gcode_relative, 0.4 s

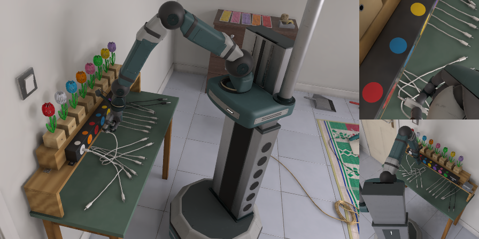R 575 -196 162, 63 26 -73, -58 -46 -67, 1, tips 18 34 106, 19 56 108, 7 45 63. Base. Camera 877 855 1040, -44 -68 -59, -86 50 7

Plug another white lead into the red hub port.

G91 G1 X6.1 Y-4.8 Z0.3 A-0.3 B-0.2 C1.4 S0.0
